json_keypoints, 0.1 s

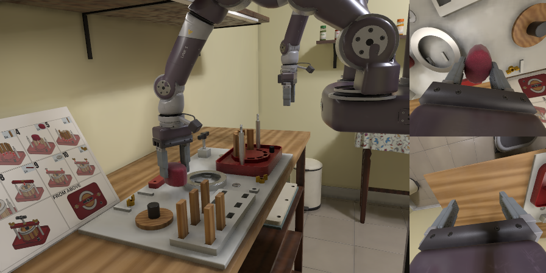R 323 -432 1029, 0 0 -100, 0 100 0, 94. L 504 245 936, 1 0 -100, 49 87 1, 56. Base. Camera 80 936 1222, 42 -88 -24, -91 -42 -5
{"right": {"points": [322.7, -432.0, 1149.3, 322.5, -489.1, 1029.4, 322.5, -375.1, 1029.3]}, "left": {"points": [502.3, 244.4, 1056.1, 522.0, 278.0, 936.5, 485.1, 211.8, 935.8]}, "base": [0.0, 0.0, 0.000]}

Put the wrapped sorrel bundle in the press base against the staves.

{"right": {"points": [322.8, -432.5, 1149.1, 322.7, -489.5, 1029.1, 322.7, -375.5, 1029.1]}, "left": {"points": [500.1, 198.2, 1074.3, 521.2, 224.9, 954.6, 481.4, 172.3, 954.0]}, "base": [0.1, -0.1, 0.000]}
